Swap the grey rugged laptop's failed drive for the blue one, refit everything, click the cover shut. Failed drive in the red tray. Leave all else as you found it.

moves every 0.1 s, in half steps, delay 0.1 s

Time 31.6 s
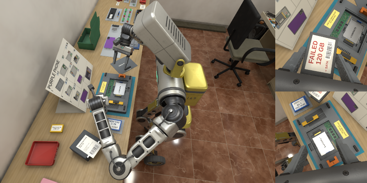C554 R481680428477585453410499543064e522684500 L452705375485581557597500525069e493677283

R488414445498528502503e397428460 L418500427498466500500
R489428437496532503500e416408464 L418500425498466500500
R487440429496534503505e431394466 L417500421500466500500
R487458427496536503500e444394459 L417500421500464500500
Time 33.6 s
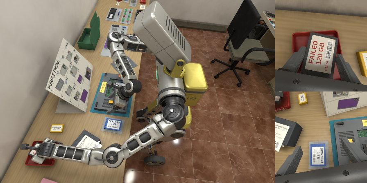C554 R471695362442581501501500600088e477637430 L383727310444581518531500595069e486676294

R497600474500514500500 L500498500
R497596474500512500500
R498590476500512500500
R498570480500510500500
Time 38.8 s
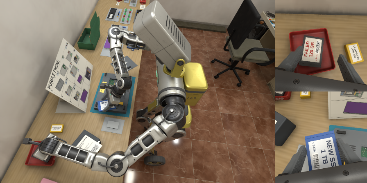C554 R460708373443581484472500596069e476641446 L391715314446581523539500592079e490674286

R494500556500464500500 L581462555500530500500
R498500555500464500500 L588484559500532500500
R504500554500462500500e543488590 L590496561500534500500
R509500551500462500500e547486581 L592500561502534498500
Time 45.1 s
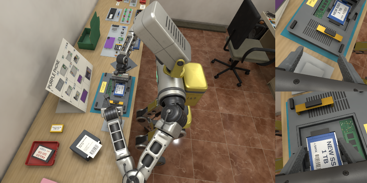C554 R481729414492580441401499511077e514654505 L475712367492582557599500514079e507677270

R506456554504500499495 L500500500
R511476583508500499500
R512492601508500499495
R512500603508500499500
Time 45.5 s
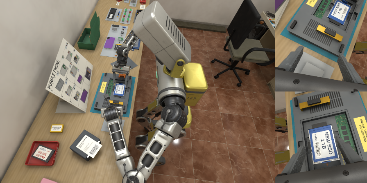C554 R482721425493582444401499512072e528652510 L475712367492582557599500514079e507677270

R510504592508500499500
R506504568506500499500
R503502542
R503502518
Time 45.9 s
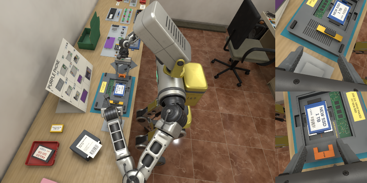C554 R484721445493585448401499512067e544653514 L475712367492582557599500514079e507677270

R501502504502500500497
hold
hold
hold
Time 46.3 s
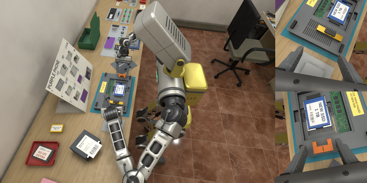C554 R484721447493586449401499512064e546653514 L475712367492582557599500514079e507677270

hold
hold
hold
R498500500
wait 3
R500514500500502498500
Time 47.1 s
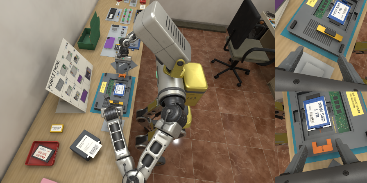C554 R484721447493586449401499512064e545653514 L475712367492582557599500514079e507677270

R500526500
R500524500
R500514500
R500510500
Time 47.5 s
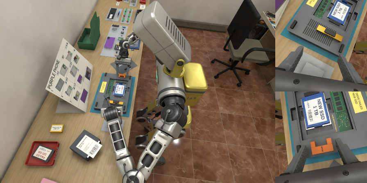C554 R484725447494586449401500512064e544653514 L475712367492582557599500514079e507677270

R500510500
R500508500
hold
hold
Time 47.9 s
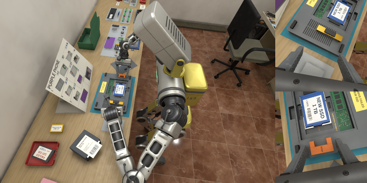C554 R484727447493586449401500513064e543654513 L475712367492582557599500514079e507677270

R500500500500500500480
hold
hold
hold
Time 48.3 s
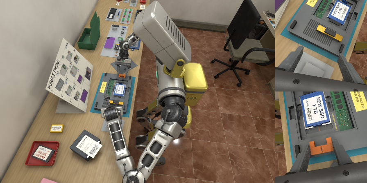C554 R484727447493586449401500513049e543654513 L475712367492582557599500514079e507677270

R500498500 L501502504500500500493
R500490500500500500492 L502508520500506500500
R500482498 L503514540500514498487
R497480482 L507520560498518500500
R496484464 L508526570498522500494
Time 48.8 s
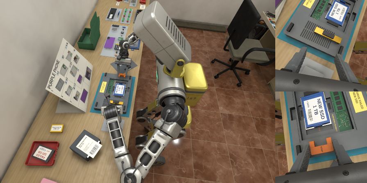C554 R484725447494586449401500512049e544654513 L475713372495582557600500509063e504679274

R493494448 L508526570498522500500
R494504442 L507522564498520500496
R496516456e450496491 L505516550498516500500
R498524478 L504510534500510500500
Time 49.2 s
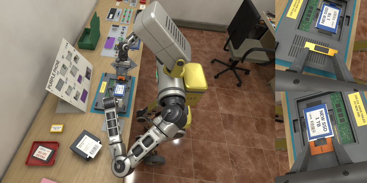C554 R483724437494586449401500512049e535653512 L477719386504583556600500493053e495685287

R497516494 L503506516
hold
L500500500500500500500
hold
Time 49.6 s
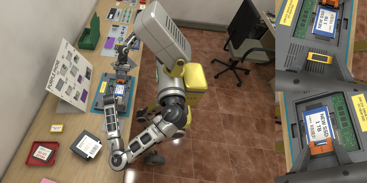C554 R483727434493586449401500513049e531653511 L477720391507583555599500489053e492686291

R500502500
R502508500500498500500
R502512498
R499512494
R499510492
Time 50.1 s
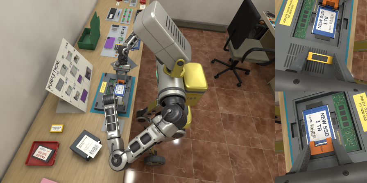C554 R483728434494585448401500512049e531653511 L477720391507583555599500489053e492686292

R499510494
R500510498
R500512500
R500512502500500500515
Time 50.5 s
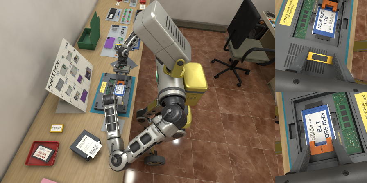C554 R482730432494586448401500512049e529654511 L477720391507583555599500489053e492686292

hold
hold
hold
hold
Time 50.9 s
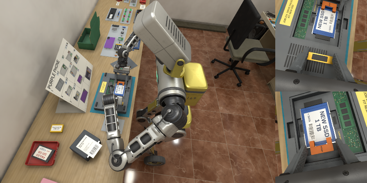C554 R483732433494586449401500512064e528654511 L477720391507583555599500489053e492686292

hold
L500516500
L502528500
L502526498
L500516498
L500508500
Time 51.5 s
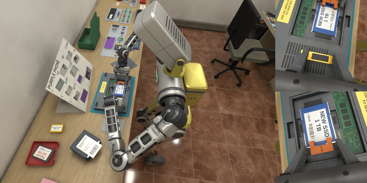C554 R483732433494586449401500512064e528654511 L478724391507583555599500489053e494688291

hold
hold
L500500500500500500475
hold
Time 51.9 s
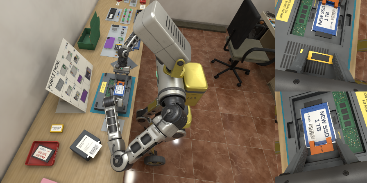C554 R482732433494586448401500512064e528654511 L478725391507583555599500489053e494688291

hold
hold
R500498500 L500498500
R500486500 L500490500
R500470502500502500500 L501480504
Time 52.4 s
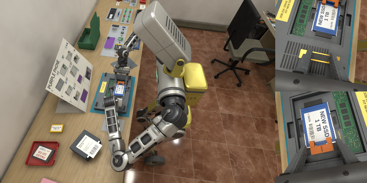C554 R483732433494586449401500512064e528654511 L478725391507583555599500489039e494688291

R505454515500508500500 L503480526
R508446533498518500493 L508486554
R513462550498528500500 L510492579
R515484562500534498494 L511496596500500502500
